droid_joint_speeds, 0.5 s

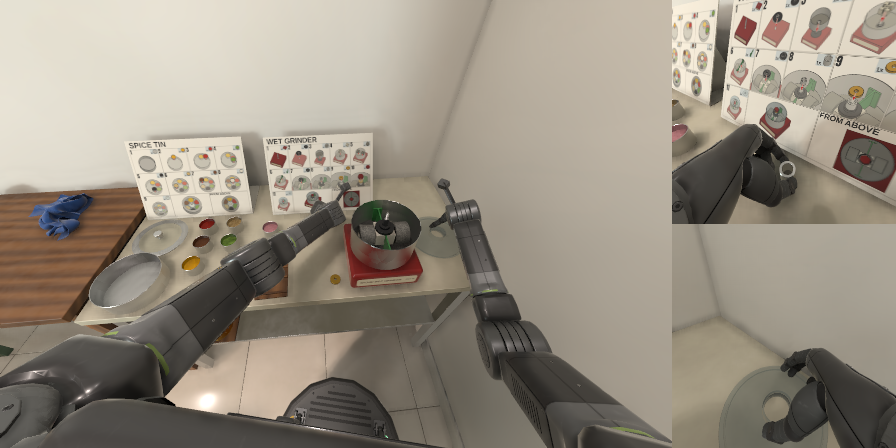R joints 37 13 -13 69 -7 -66 78, 659 -303 87, 39 24 -89, 51 -86 -1, 76, tips 15 1 125, 24 92 126, 6 92 126, -10 40 66, -22 39 60. L joints 57 -1 -60 29 -1 -51 123, 709 111 27, 48 -27 -84, -49 -87 0, 9, tips 15 -29 124, 16 -62 125, 6 -44 71, -10 -40 63, -21 -39 57. Torso joints 389. Base. Head 7 47. Camera 73 8 661, 68 8 -73, 12 -99 0

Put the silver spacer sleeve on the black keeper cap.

[0.00, 0.00, 0.00, 0.00, 0.00, 0.01, 0.00, 0.21, 0.000, 0.000, 0.000, 0.000, 0.000, 0.000, 0.000, 0.000, 0.000, 0.000, 0.000, 0.000, 0.000, 0.000, 0.000, 0.04, 0.41, -0.01, 1.04, 0.34, -0.50, -0.39, 1.00, 0.000, 0.000, 0.000, 0.000, 0.000, 0.000, 0.000, 0.000, -0.008, 0.000, 0.000, -0.007, -0.001, -0.001, -0.006, 0.001, 0.000, 0.000, 0.000, 0.00, 0.00]
